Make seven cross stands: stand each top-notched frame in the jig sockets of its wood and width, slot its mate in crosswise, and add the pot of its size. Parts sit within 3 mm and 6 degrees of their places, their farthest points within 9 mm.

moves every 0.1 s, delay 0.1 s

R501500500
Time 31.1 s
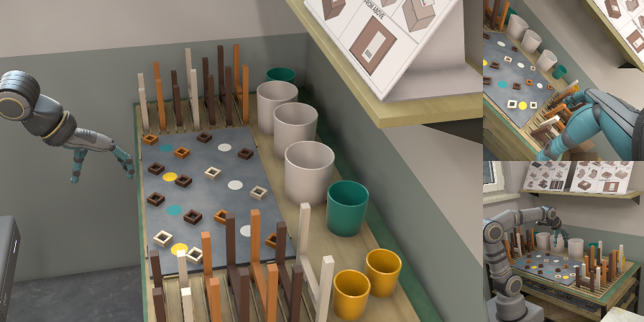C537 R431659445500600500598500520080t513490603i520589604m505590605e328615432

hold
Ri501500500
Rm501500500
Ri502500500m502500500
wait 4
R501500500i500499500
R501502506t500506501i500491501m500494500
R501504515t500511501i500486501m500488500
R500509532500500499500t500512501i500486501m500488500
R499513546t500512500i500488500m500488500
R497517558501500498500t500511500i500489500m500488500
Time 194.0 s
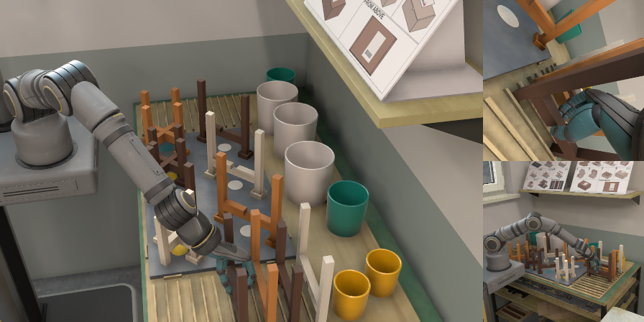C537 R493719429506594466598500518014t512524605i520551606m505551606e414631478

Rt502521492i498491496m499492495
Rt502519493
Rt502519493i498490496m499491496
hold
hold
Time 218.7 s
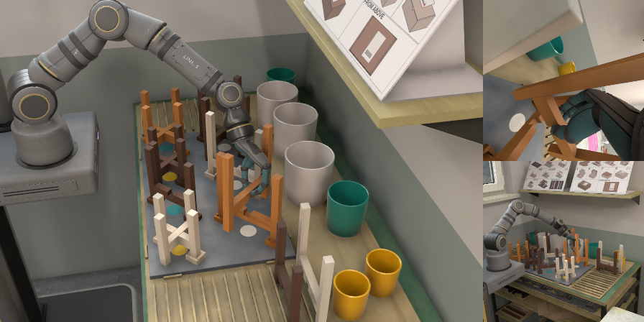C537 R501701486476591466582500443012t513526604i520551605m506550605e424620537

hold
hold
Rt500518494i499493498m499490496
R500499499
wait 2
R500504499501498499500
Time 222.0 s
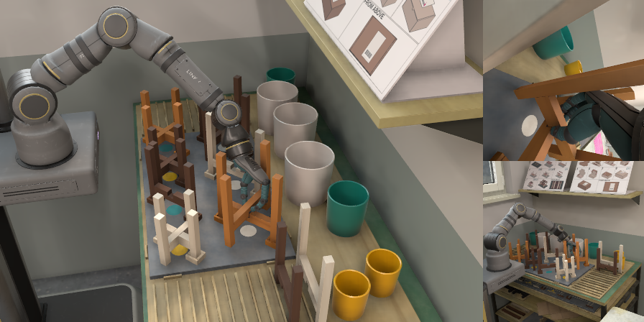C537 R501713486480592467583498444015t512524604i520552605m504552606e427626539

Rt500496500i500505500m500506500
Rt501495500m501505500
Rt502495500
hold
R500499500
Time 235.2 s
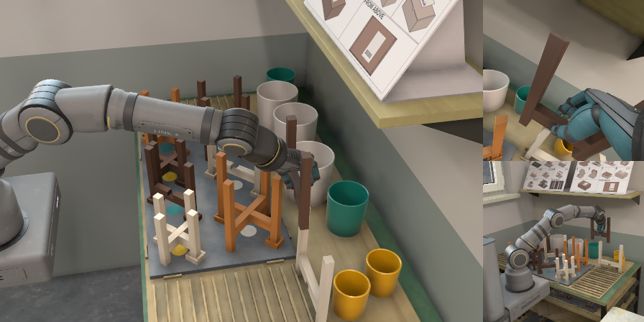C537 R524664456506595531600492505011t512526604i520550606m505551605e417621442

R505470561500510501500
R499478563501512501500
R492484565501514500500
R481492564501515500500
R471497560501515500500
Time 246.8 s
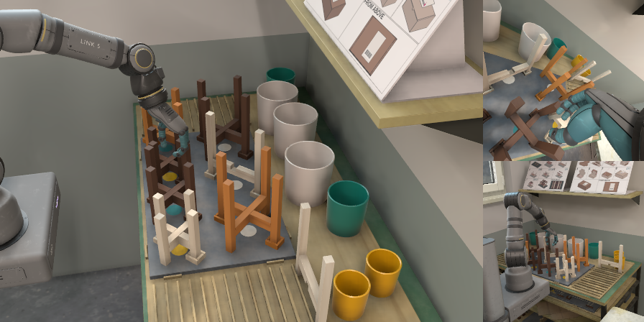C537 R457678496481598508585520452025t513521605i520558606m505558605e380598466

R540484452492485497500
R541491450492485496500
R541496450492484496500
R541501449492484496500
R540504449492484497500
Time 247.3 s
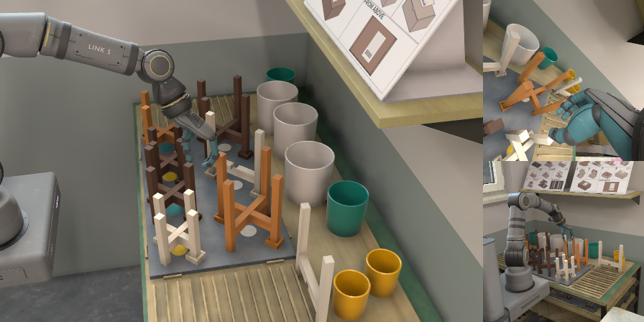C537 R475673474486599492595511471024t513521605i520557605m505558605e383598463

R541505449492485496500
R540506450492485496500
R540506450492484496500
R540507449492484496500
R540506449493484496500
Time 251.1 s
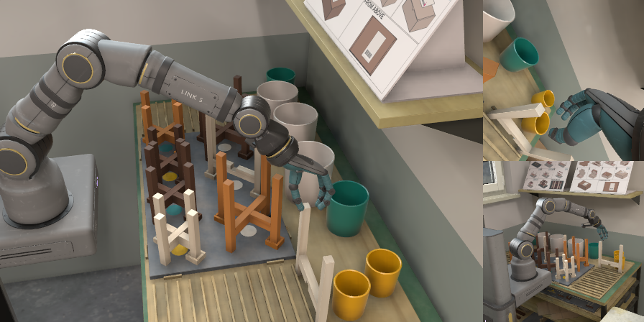C537 R530678446507594465598500518024t513521605i520557605m505558605e427610467

R501514494
R503529489
R504542485
R504554482
R504559481
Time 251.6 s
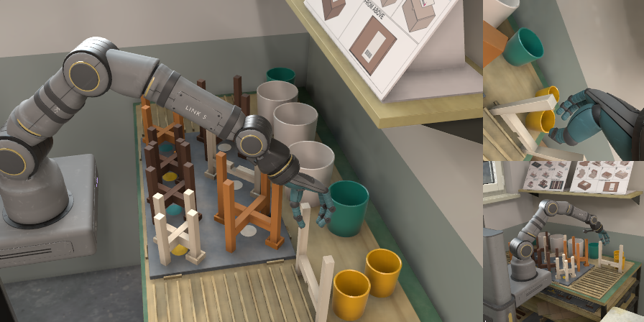C537 R530689442507594465598500518024t513521605i520557605m505558605e430613465

R503559485
R502555490
R501546494
R500535498
R500525499
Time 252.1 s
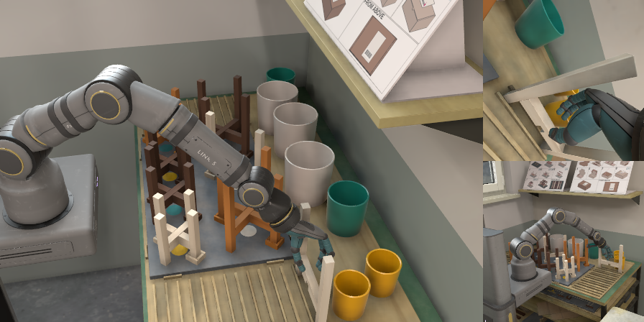C537 R531713437506594465598500518024t513521605i520557605m505558605e439625460

R500517500
R500510500
R500504500
hold
Rt500503500i500497500m500497500
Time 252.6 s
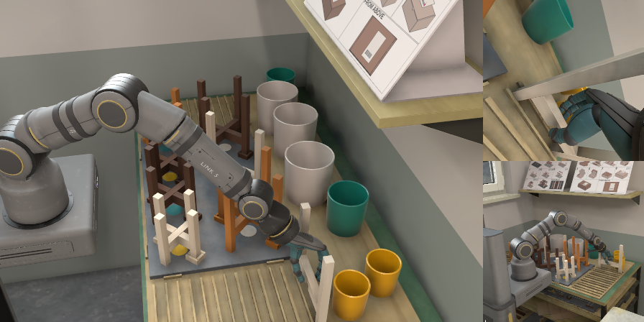C537 R531720437507594465598500518024t513521605i520557605m505558605e441629460

Rt500505500i500495500m500495500
Rt500505500i500495500m500495500
Rt500505500i500495500m500495500
Rt500505500i500495500m500495500
Rt500501500i500499500m500499500
Rt500508497i499497498m500497498
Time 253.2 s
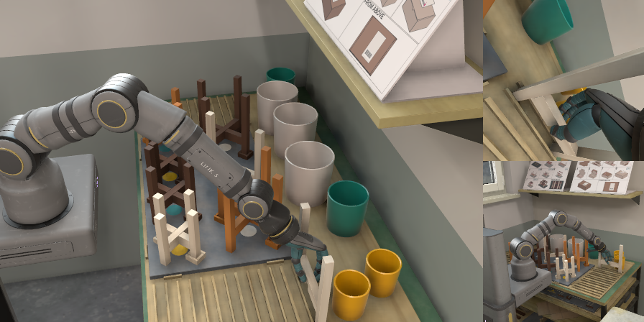C537 R531719437507594465598500518014t513525605i520552606m505552606e441629460

Rt501515494i499494497m500494496
Rt502520493i498491497m500492496
Rt502518493
Rt502517494
Ri499491497
Rm499491496
hold
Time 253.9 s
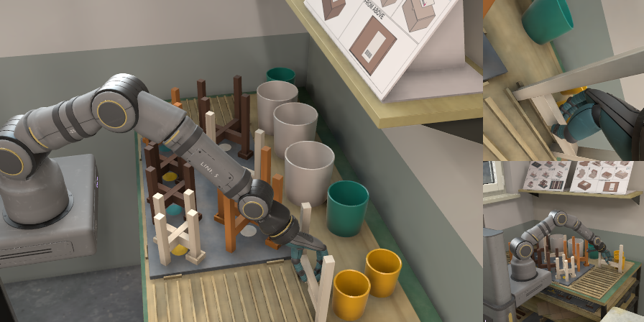C537 R531720437507594465598500518012t513527604i520551605m506552605e441629460

hold
hold
hold
R500499499
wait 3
R499493500
R499486500
R496476499
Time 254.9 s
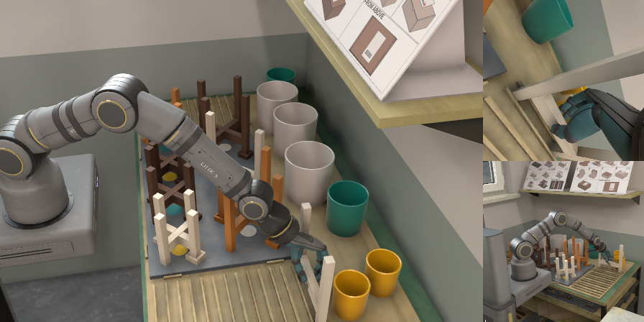C537 R531719436507594465598500518012t513527604i520551605m506551605e441629460

R494468499
R494455500
R496444501
R498436504500501501500
R498432506500502501500
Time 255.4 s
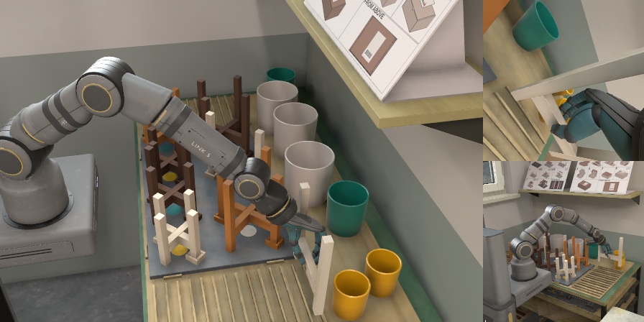C537 R530703436507594465598499518012t513527604i520551605m506551605e435619460

R496432511500503500500
R493433516500504500500
R490437524499506500500
R488443532499508501500
R484454543499510501500
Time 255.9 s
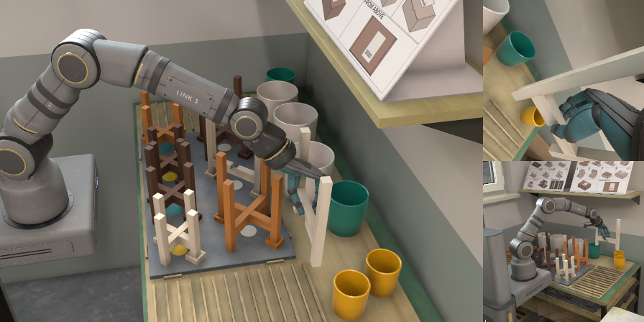C537 R527674442505593465599500513012t513527604i520551605m505551605e425609466

R480466551499512500500
R477478558499514500500
R475486561499515500500
R475490563498516501500
R475491563498516501500
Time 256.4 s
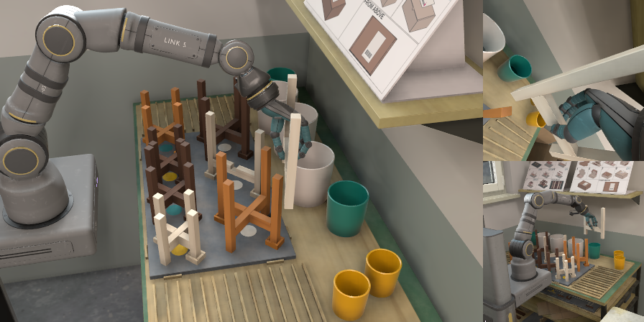C537 R518659465498593463600500495012t513527604i520551605m505551605e416603479

R476491563498515501500
R475492562499515500500
R475494562499515500500
R475497562499516500500
R476505562499515501500
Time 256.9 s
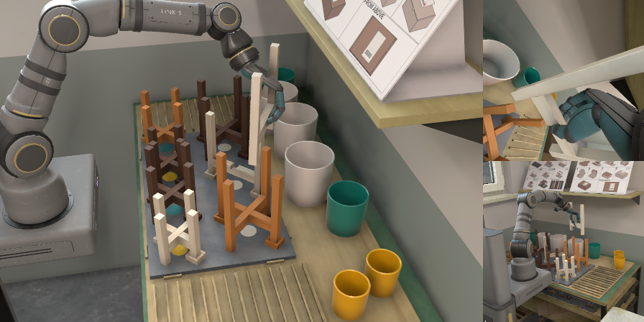C537 R507655493489592463596500471012t513527604i520551605m505551605e412604490

R476514560499515501500
R478527555499514501500
R480538549499512501500
R484549539499510501500
R488556530500507500500
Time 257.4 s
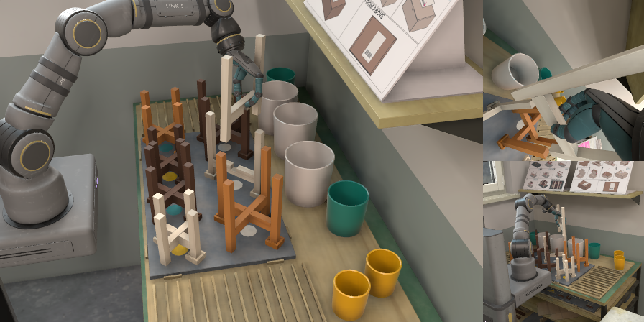C537 R497663519480591464587500451012t513527604i520551605m505551605e416614504

R492562520500505500500
R494563514500503500500
R497559507500502500500
R498550504
R500536501
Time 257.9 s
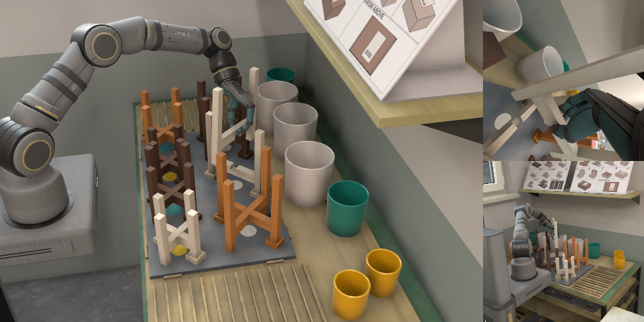C537 R493690529477591465583500444012t513527604i520551605m505551605e419625513

R500523499
R500511499
hold
hold
hold
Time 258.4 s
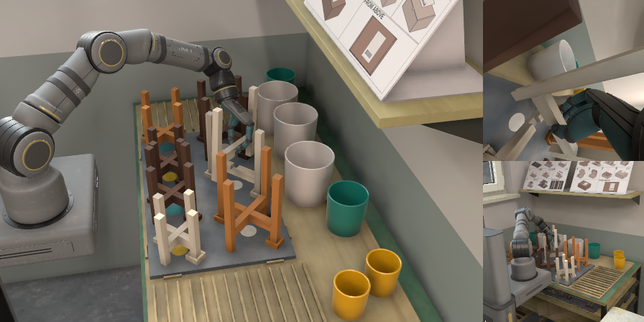C537 R492701530477591466583500444012t513527604i520551605m505551605e421629515

hold
hold
R501499498
hold
R501498498
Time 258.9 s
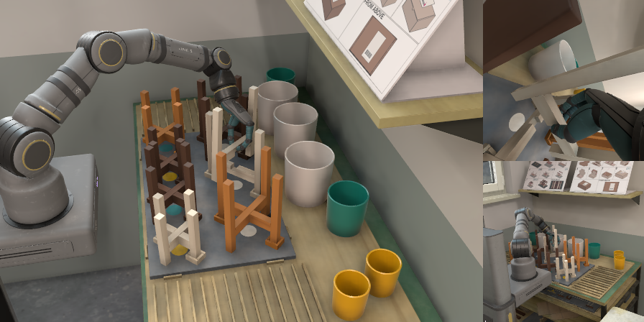C537 R493701530477591466583500444012t513527604i520551605m505551605e421629515

hold
hold
hold
R500502498501500499500
R500505498503500498500
R499510498504500497500
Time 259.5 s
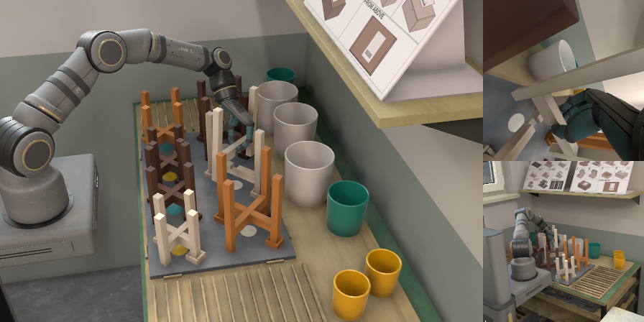C537 R493701530477591466583500444012t513527604i520551605m505551605e421629515

R499513498504499496500
R499515498503499497500
R500514499
R500512499
R501509499t501517494m499492497
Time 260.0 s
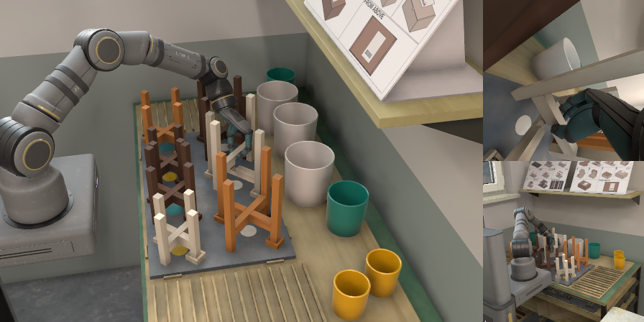C537 R492707529482594470583499444012t513527604i520551605m505551605e419628515

R500505499
hold
R500500499
hold
hold
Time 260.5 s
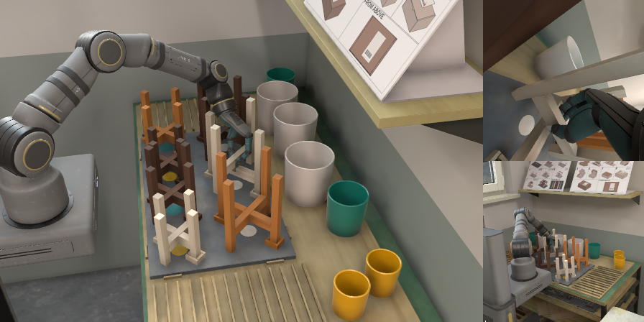C537 R493709529482594470583499444012t513527604i520551605m505551605e420629516

R501500499499500500500
R501501500498501500500
R500503500
R500503500
R500504499
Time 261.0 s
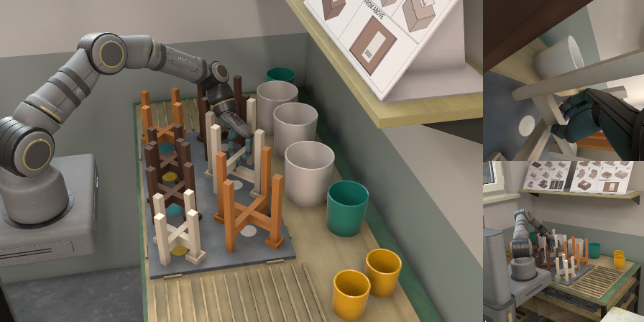C537 R493710530481593469583498444012t513527604i520551605m505551605e420631517

R500504499
R500504499
R500504499
R500504499
hold
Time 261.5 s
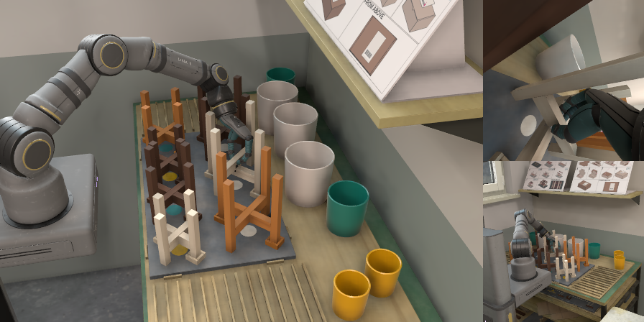C537 R493712530481593469583497444011t512527604i520551605m505551605e421632517

hold
hold
Rt501509497i499495498m500496498
Rt501500500i500499500m500499500
Rt500499500i500501500m500501500
Rt500499500i500502500m500502500
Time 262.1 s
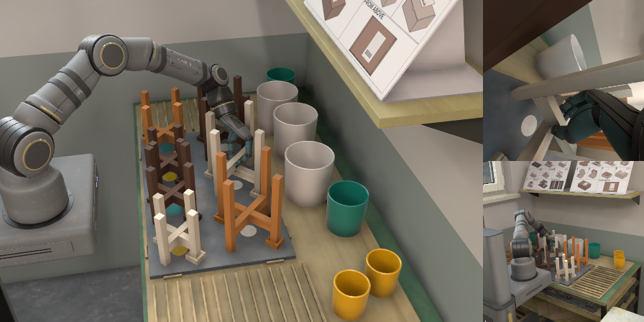C537 R493712530481593469583497444013t512526604i520552605m505552605e421632517

Rt500499500i500502500m500503500
Rt500498500i500503500m500503500
Rt500496500i500504500m500503500
Rt500497500m500503500
hold
hold
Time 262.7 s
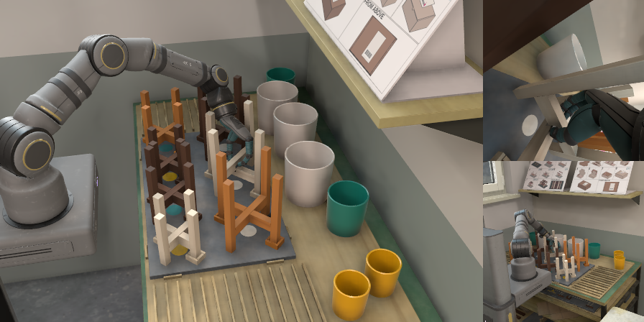C537 R493712530481593469583498444022t512522604i520557605m505557605e421632517

R501496499
R501490499t501499500
R500483498502500500500
R498477498506500501500
R497478498510501502500
R497483498512502503500
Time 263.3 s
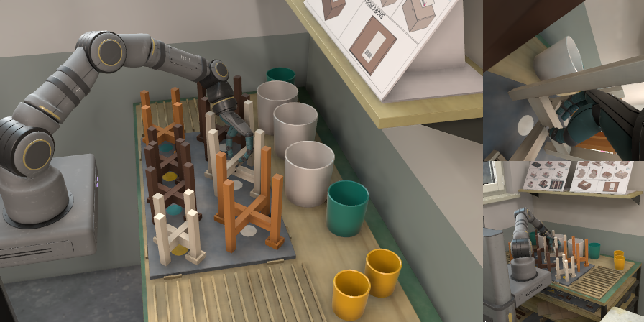C537 R492708529481594471583499444024t513521604i520557605m505558605e420629516

R497491497513502503500
R497496498514502503500
R496499497514502503500
R496500498514502503500
R497502497514502503500
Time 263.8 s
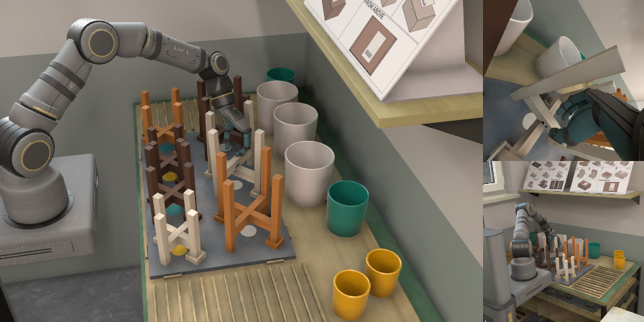C537 R491703530477597491581514443024t513521604i520557605m505558605e419620509

R497502498514502503500
R497502497513502503500
R497502498513502502500
R497502498511501502500
R498502498509501502500
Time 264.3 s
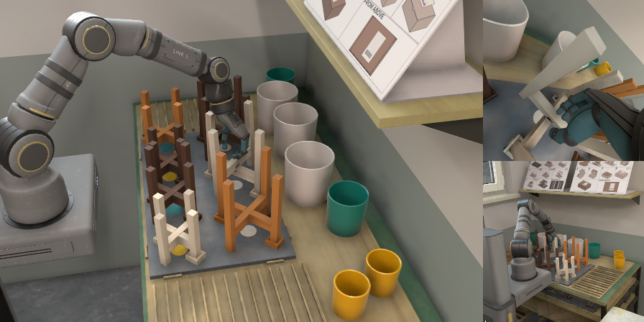C537 R489704530473596511578529445024t513521604i520557605m505558605e419615502

hold
hold
hold
R500502500
R500505500501500500500
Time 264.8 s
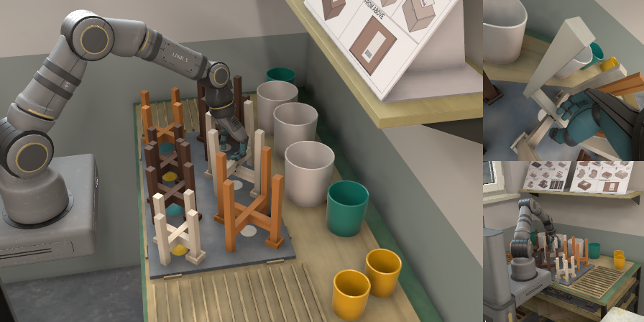C537 R488705530472594519577534447024t513521604i520557605m505558605e419613500

R500508501
R501509500
R501510500
R502511499i500503501
R501512500m501501500
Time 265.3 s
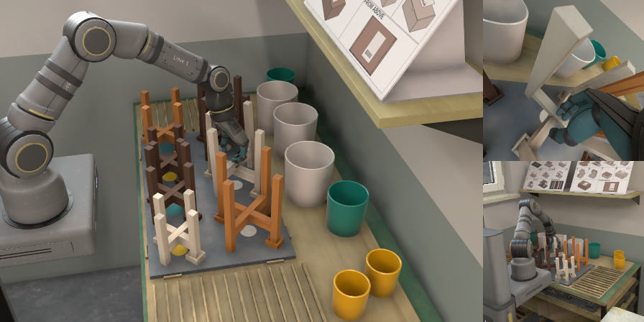C537 R489708530472594520578534447022t513521604i520555605m505557605e420614501

R500512500i500504501
R498513500m501502501
R497515501
Ri501506502
Ri501508502m500505502
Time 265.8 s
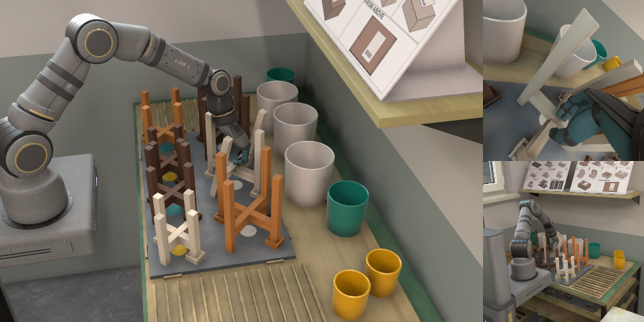C537 R490710529474594520578533447020t513521604i519553603m505554603e421616501

Ri501510503m501507503
Ri502511503
Ri502512503m501508503
Ri502513503m500509504
R496512502i502514503m500510504
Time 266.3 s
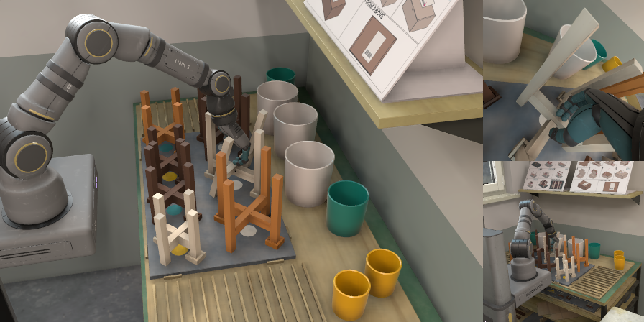C537 R490710529474594520578533447020t513521604i519553603m506554603e421616501

R498506500500500501500i502515503
R500499499500500500500i502515503m500511504
R501496498i502516503m500511504
R502495498
R501496499i500500501
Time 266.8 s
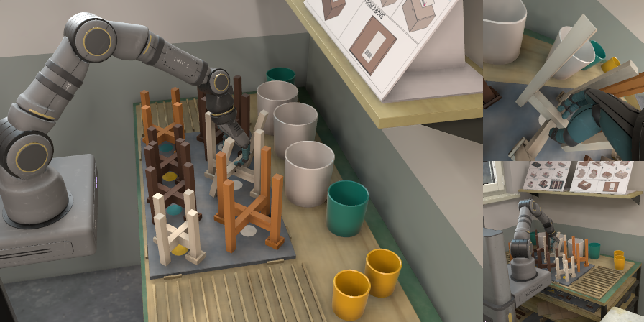C537 R490709529474595520578532447031t513521604i521567607m505562607e420615501

R500497499i499491499m500499500
Ri499489498m500494498
Rm500493497
Rm500494498
hold
